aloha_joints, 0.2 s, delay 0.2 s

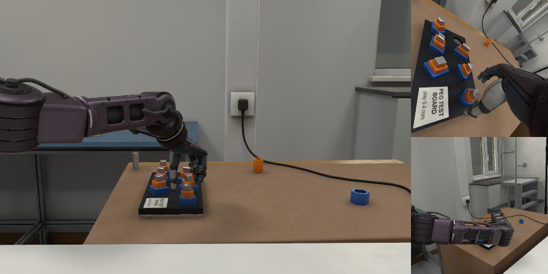R joints 64 47 -67 80 69 -52 3, 608 -210 70, 3 -1 -100, 89 46 2, 68, tips 13 -1 104, 20 79 105, 5 80 105, -8 34 55, -18 33 50. Torso joints 705. Base. Camera 331 -948 321, 39 90 -19, 92 -40 1
[1.111, 0.816, -1.167, 1.397, 1.206, -0.906, 0.045, 0.84, 0.013, -0.001, 0.104, 0.020, 0.079, 0.105, 0.005, 0.080, 0.105, -0.008, 0.034, 0.055, -0.018, 0.033, 0.050, 0.705, 0.000, 0.000, 0.000]

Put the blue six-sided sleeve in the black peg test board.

[1.136, 0.934, -1.105, 1.466, 1.211, -0.996, 0.258, 0.84, 0.013, -0.001, 0.104, 0.019, 0.079, 0.106, 0.005, 0.080, 0.105, -0.008, 0.034, 0.055, -0.018, 0.033, 0.050, 0.705, 0.000, 0.000, 0.000]
